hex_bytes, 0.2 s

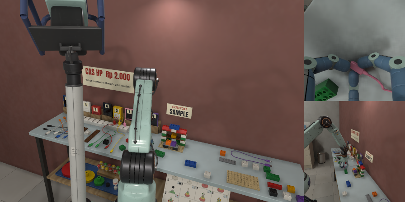R -18 823 1125, 0 100 -2, 4 2 100, 16, tips 0 -16 127, 15 6 133, -14 7 132. Base. Camera 829, 1 39 92, 100 -4 0

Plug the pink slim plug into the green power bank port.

7FF7FE7E9800800800E488008187FE800800800800800800800800800
